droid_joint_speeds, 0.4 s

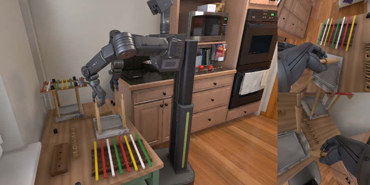R joints 104 15 -126 115 81 -71 155, 403 -42 230, -20 28 -94, 54 -77 -34, 17, tips 8 23 104, 20 55 104, 5 51 103, -8 36 47, -18 35 42. L joints 99 28 -126 83 109 -77 -162, 522 186 230, 30 -17 -94, 82 -46 34, 17, tips 7 -24 104, 19 -55 105, 5 -52 104, -9 -36 47, -18 -35 43. Torso joints 840. Base. Camera 417 1066 614, -16 -92 -35, -98 17 -2

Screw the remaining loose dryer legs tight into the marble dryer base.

[0.07, -0.12, -0.08, -0.05, -0.18, 0.17, -1.81, 0.74, -0.001, -0.006, 0.000, 0.000, -0.003, 0.000, 0.000, 0.003, 0.000, 0.000, 0.000, 0.000, 0.000, 0.000, 0.000, -0.02, -0.11, -0.05, -0.25, 0.44, 0.11, 1.71, 0.71, 0.001, 0.006, 0.000, 0.001, -0.006, 0.000, 0.000, -0.006, -0.002, 0.000, 0.001, 0.003, 0.000, 0.000, 0.000, 0.001, 0.000, 0.000, 0.000]
